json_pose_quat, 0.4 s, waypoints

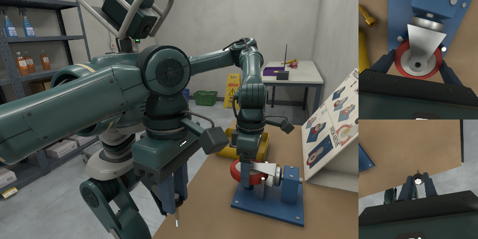R 352 -325 173, 0 0 -100, -13 -99 0, 25. L 428 -46 66, 1 -1 -100, 0 -100 1, 99. Base. Camera 500 -570 419, -44 83 -35, 89 44 -7
{"right": {"position": [0.352, -0.325, 0.173], "rotation": [0.000, -0.998, 0.065, -0.002], "gripper": 0.025}, "left": {"position": [0.428, -0.046, 0.066], "rotation": [0.004, 1.000, -0.001, 0.004], "gripper": 0.099}, "base": [0.000, 0.000, 0.000]}

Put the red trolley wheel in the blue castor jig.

{"right": {"gripper": 0.000}, "left": {"position": [0.428, -0.045, 0.069], "gripper": 0.110}}
